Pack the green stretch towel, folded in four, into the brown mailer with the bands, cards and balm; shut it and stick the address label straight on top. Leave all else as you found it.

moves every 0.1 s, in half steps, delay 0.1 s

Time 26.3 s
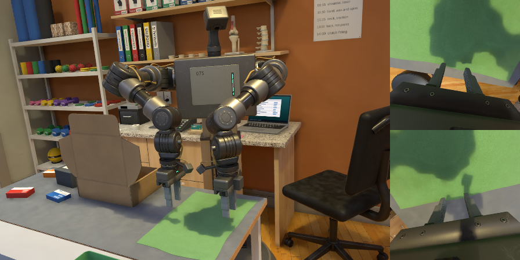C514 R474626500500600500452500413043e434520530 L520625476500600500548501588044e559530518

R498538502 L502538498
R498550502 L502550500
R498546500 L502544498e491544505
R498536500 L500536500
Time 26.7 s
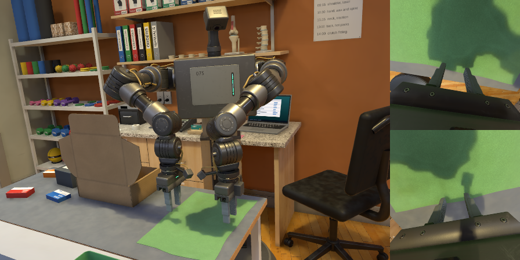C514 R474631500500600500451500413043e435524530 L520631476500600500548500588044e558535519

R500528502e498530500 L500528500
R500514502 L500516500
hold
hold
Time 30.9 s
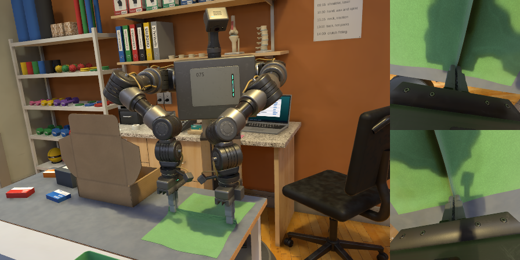C514 R474633501500600500452500413002e434527530 L520633476500600500548500588002e557538519

R483382479489500506500 L492380474487500506500
R483384481486500508500 L490382474486500508500e532414493
R479384470484500509500 L485382467484500509500
R476390463484500511500 L482386460482500509500
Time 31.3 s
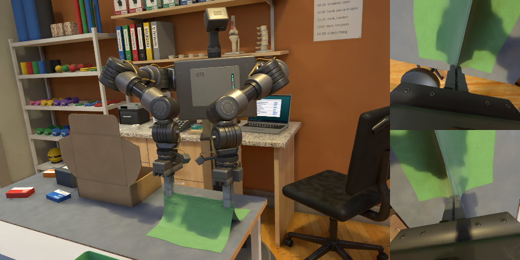C514 R471615497497600493452492413002e431513532 L518615472496600493548508587002e563525517

R474390461482500513500 L481388456480498511500
R478398466482500513500 L484396461480498511500
R490438488484500511500 L496434485482500509500
R504486515486500510500 L512484510485500506500
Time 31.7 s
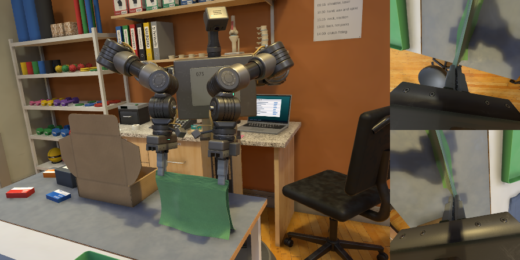C514 R467593490490598481453478415002e431498536 L514594464489598481547522586002e567511518

R521540540491500507500 L526536537489500504500
R531570558493502505500e528530480 L538570553491500505500
R537590569495502505500 L544586564493500503500e575536487
R538590572495500505500 L545588569493498503500
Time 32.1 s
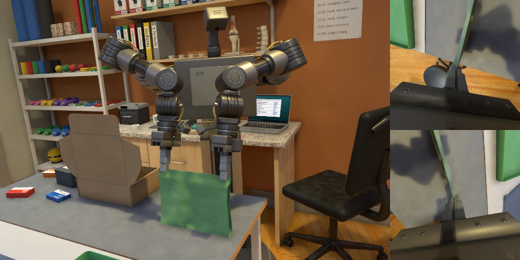C514 R470596495486595473454470417002e433498536 L517596470485595473546530583002e579512516

R538590574495500503500 L545586571495498503500
R538590576495500503500 L543590570495500503500
R536590573495500503500 L543588568496500501500
R536586571497500506500 L543584568494500501500
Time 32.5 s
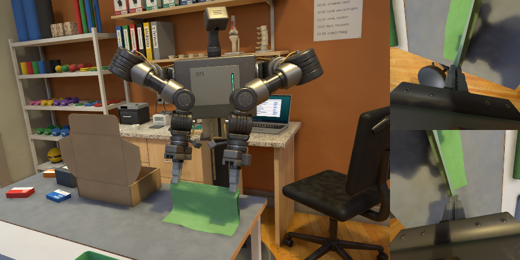C514 R477613509484594469454465418002e442509530 L525613483483594470545535582002e591521514

R538574572 L543572568e532546501
R538560574 L543560568e528538503
R536548573 L543546568e528534505
R535542569500500500513 L539540566500500500513e526528504
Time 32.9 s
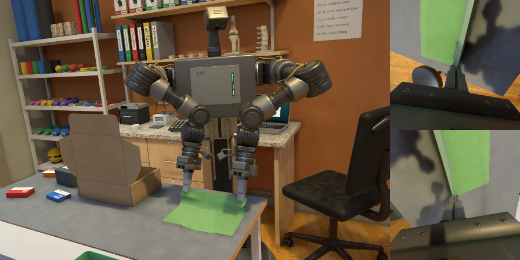C514 R485627521482593468455463419002e456521527 L532627496482593467545538581002e597530514

R524524547 L529522544e517516505
R512512526500500502528 L519512521500498498528
R504502511 L505500509
R501496506502502498500 L499492506502500498500
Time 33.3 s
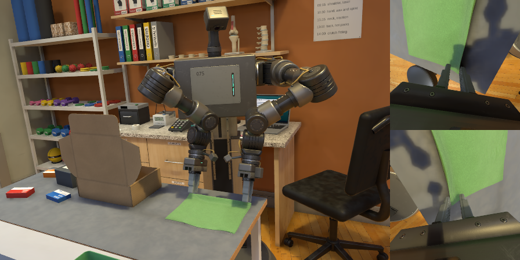C514 R490632531482593467455462419029e466527527 L538632506482593467544538581029e601534515

R500470502512504492500 L497468506511504494500
R499444492523510486508 L495444505519510485508
R493440468523528482500 L484442509520528481500
R487454443520548479509e409456511 L473456516514548480509
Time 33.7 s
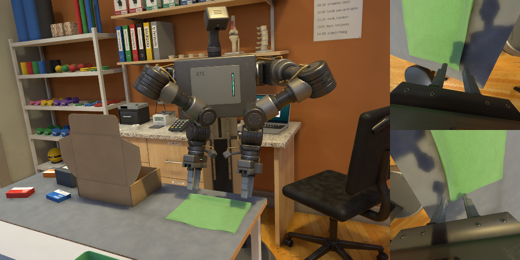C514 R490627531485595474452470418038e459522527 L537627506485595473548531582038e599528514

R483470422514566480500 L464470520509566481500
R484476414511574482508 L462476522505574481508e445460501
R483478410511578484500 L460478521505576483500e437462503
R483478410511578484507 L457480523505578483507
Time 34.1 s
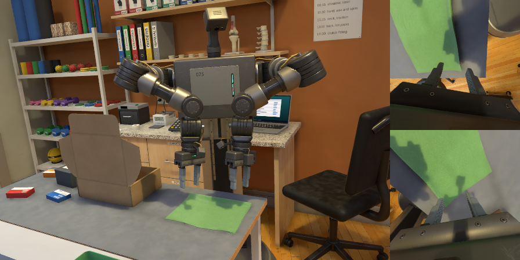C514 R487620518491599490421486441055e444516529 L531619510490598485579517559055e591520514

R490484415511578484500 L457486523503578484500
R504490417511578486500 L459490523502578486500
R523502425512578492500 L461500524504578489500
R540510432513578494500 L464508522504578490500
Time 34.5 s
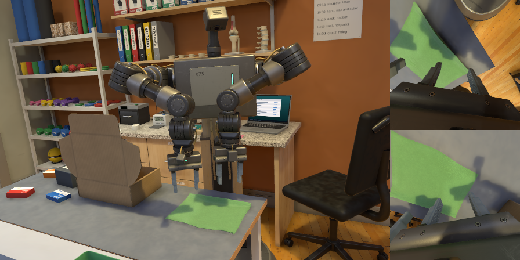C514 R485616501499600501401499489062e440519529 L523616514495600492599506511062e578514515

R552514436515578496500 L463512524503578492500e443494511
R551514440515574496500 L466514522503574492500e443494513
R535510461508548499500 L475510516503550496500
R515504482502522500500 L489504506500522498500
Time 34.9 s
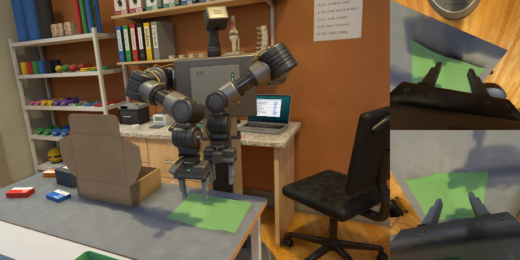C514 R494618488505599510408500540062e455527527 L516618518498600496592500461062e567513517

hold
hold
hold
hold
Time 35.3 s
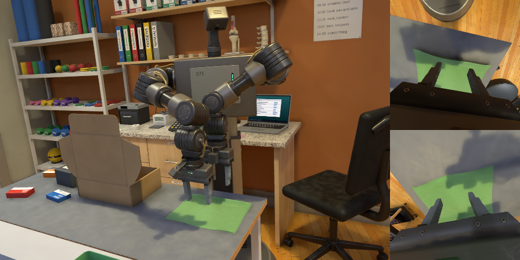C514 R496619486506599511413500549062e460529527 L514619519499600497588500452062e565513518

hold
R500500498
hold
hold
hold
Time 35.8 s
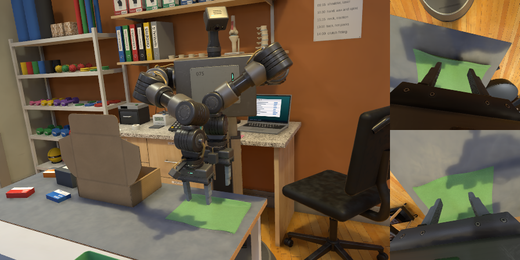C514 R496619486506599511413500548062e460529527 L514619519498600497588500452062e565513518

R500530498500498500500 L498528498
R501558494 L497558495500498500500
R501578492500496500500 L495576493500496500500
R504572489500496500500 L493574491500496500500
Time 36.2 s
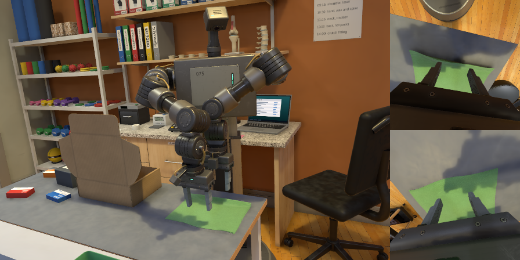C514 R496626485506599511412500548062e462533527 L514626519499600497588500453062e564517517

R501560494 L495560495
R502544498500500500487 L498546500500498500487
R500526500 L500524502
R500516502500500500490 L500512500500500500490
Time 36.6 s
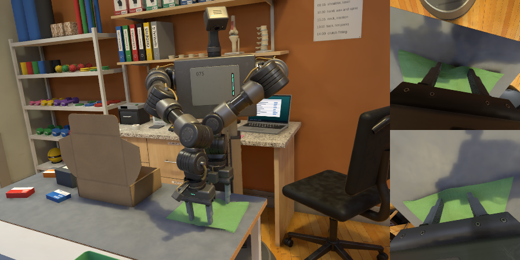C514 R497636484506599511411500546051e468542528 L513636518499600497589500455057e562528517

R500518502500500500490 L500512498500500500490
R500518502502500500490 L502514498500500500490
R500518500502500500490 L502512498500500500490
R500516500502500498490 L502512498502500500490
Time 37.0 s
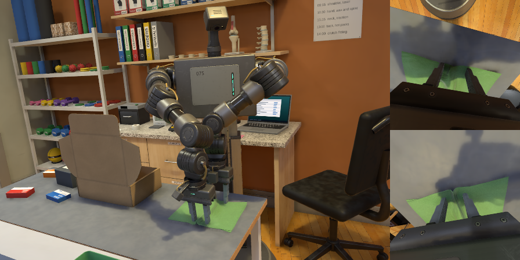C514 R497636484505599510411500546032e469542528 L513636518498600496589500454044e562528517

R498514500502500498490 L500510498502500500490
R498514502502500498490 L500508498502500498490
R498512502502500500490 L500508498500500500490
R500510500500500500490 L500506498500500500490
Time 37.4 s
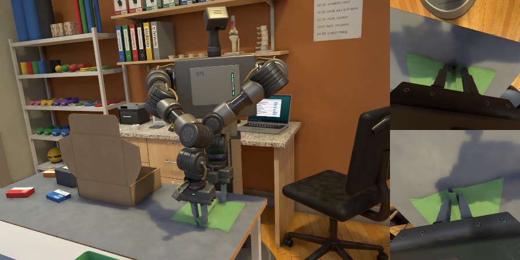C514 R496636484505599511411500546014e469542528 L513636518498600496589500454025e562528517

R500506500500500500493 L502502498502500500490
R502502500500500498494 L502498498502500500490
R500494500502500498495 L500488498500500500493
R500486500502500500495 L500482500500500500494
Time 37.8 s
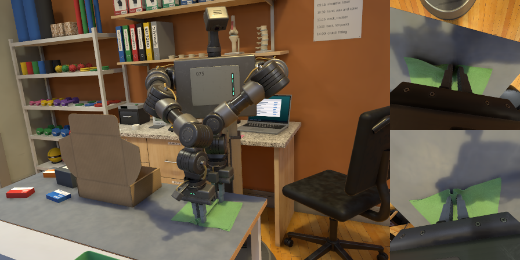C514 R497636484506599511411500546010e467542528 L513636518498600497589500454006e562528517

R500486500500500500495 L500484500500500500495
L500492502
hold
hold
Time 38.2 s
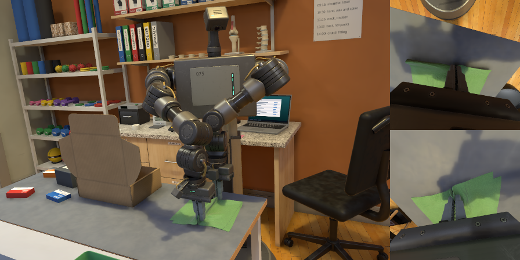C514 R497634484506599511411500546004e467540528 L513633518498600496589500454002e563526517

hold
R500500500500500500490
hold
hold
hold
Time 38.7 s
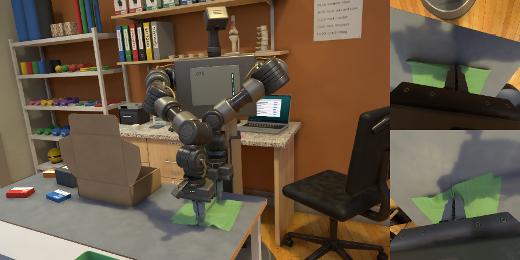C514 R497634484506599511411500546004e467540528 L513633518498600496589500454002e563526517

R500458500 L500458500
R500416500 L500416500
R500384500 L500386500
R499386506 L501388504
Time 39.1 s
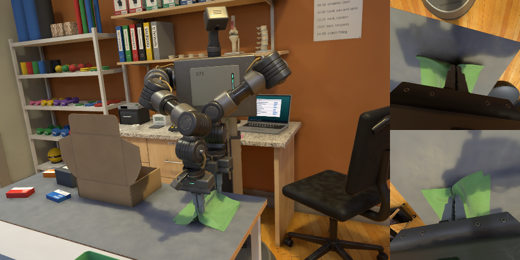C514 R497624484506599511411500546004e464535527 L513623518498600496589500454002e564520517

R499392508500506500500e471410503 L506394501500508498500
R496402513500516500500e462408508 L512402500500516498500
R493410527500528500500e447418511 L520412501500530498500
R491418541500540498500e431432514 L528418505498540498500
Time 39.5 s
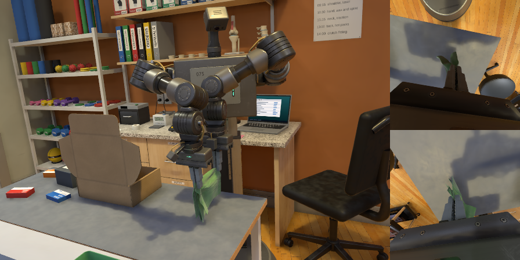C514 R496604486506599510415500552004e458518527 L515603518498600496586499448002e568505519

R489426551498550498500e422440519 L534428506498550498500
R487432555498556498500e417452522 L538434504498556498500
R490438557498560498500e422450527 L538442503498558498500
R492446559499560496500e430458527 L535448500496560497500
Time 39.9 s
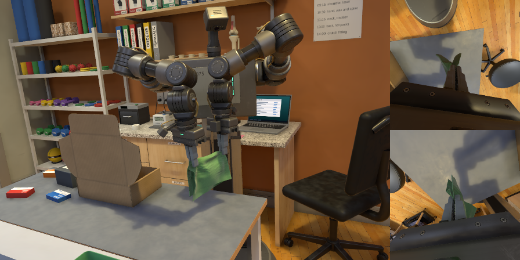C514 R494589495510599505436503577004e444506531 L521589519498600495564497423002e575491522

R497456562498560498500e441470524 L531456499496558497500
R499464565496560497500e448482521 L527462499496558497500
R503470565496560499500e464470522 L525470496496558497500
R505476566496558499500e478466521 L523476494496560499500
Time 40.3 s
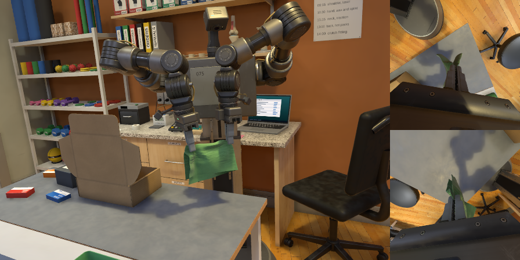C514 R493581508513599498472506596004e432499535 L527581519498600494529494404002e582483526

R507478568498560500500e487470516 L523478494496560499500
R507482564498556498500e492478513 L521480496496556499500
R503488541498538498500e497486508 L513486496496536499500
R501496518
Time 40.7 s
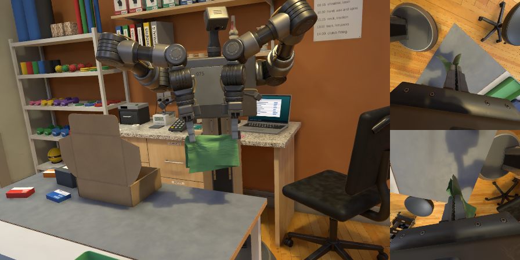C514 R494577520511599491508509599004e428494539 L531577518496600492492492401002e588478529

hold
hold
hold
R500498500500502502500
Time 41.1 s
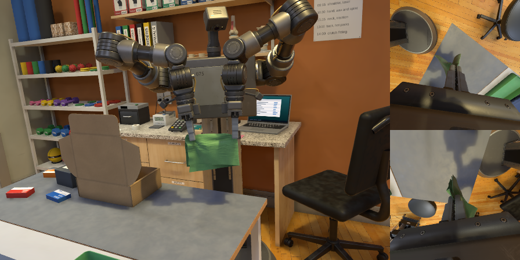C514 R494577521512599490512508599004e428493539 L531576517495600492489491401002e589478529

hold
hold
hold
hold
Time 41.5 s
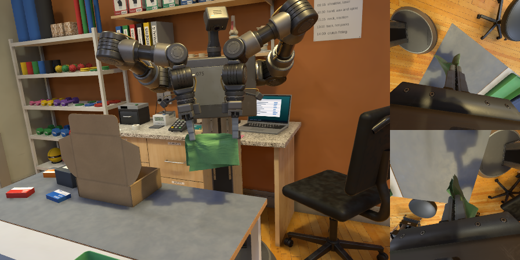C514 R494576521511599490513509599004e429493539 L531576518495600491489491401002e589478529

L502498502
L502498502500502500500
hold
hold
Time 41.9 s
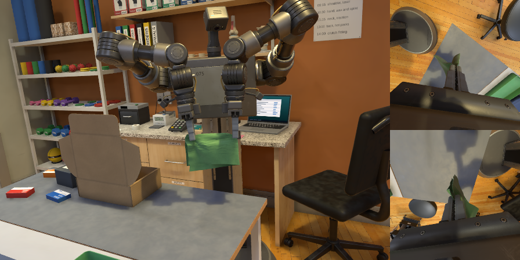C514 R494576521511599490513509599004e429493539 L531576518495600492488491401002e589478529

hold
hold
hold
hold
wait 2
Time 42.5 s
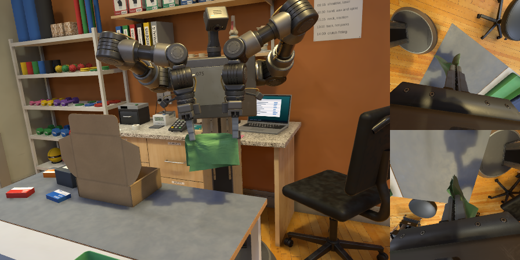C514 R494576521511599490513509599004e429493539 L531576518495600492488491401002e589478529

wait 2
B500500504
B498500512
B497500523
R504500503500500500500 L504500501 B496500534
B495500544
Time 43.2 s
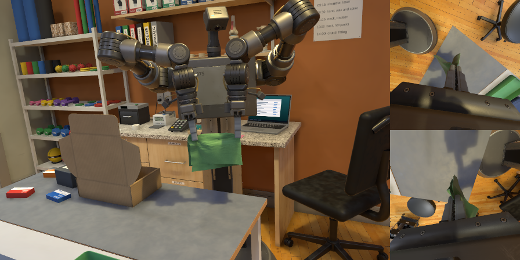C514 R497577520511599490509509599004e432493537 L535576518496600492491491401002e593478532

R504500501 B493500552
B492500559
L502498502 B492500567
B491499573
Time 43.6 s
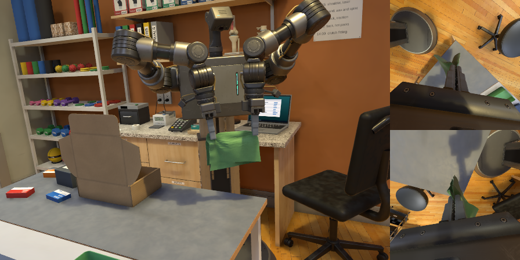C514 R515577521513599492495508599004e447493527 L552576524497600491506491401002e607478546

R502500500 L502500502500498500500 B490499578
B490499580
R502498502500498500500 L502500502 B490499582
B489499582
